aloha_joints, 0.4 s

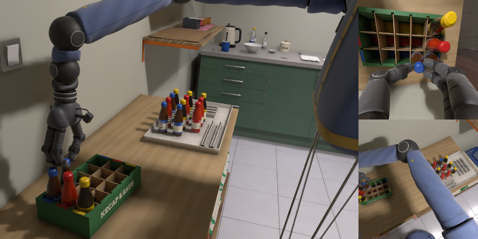R joints 90 0 -111 70 -66 8 76, 830 193 167, 0 8 -100, 7 99 8, 23, tips 0 -23 176, 15 22 178, -15 23 178. Torso joints 921. Base. Camera 288 879 663, 26 -88 -39, -95 -31 7
[1.572, -0.008, -1.933, 1.224, -1.148, 0.140, 1.333, 0.15, 0.000, -0.023, 0.176, 0.015, 0.022, 0.178, -0.015, 0.023, 0.178, 0.921, 0.000, 0.000, 0.000]

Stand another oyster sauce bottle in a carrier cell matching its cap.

[1.626, 0.096, -1.903, 1.371, -1.176, 0.129, 1.398, 0.20, 0.000, -0.027, 0.177, 0.015, 0.024, 0.178, -0.015, 0.026, 0.178, 0.918, 0.000, 0.000, -0.001]
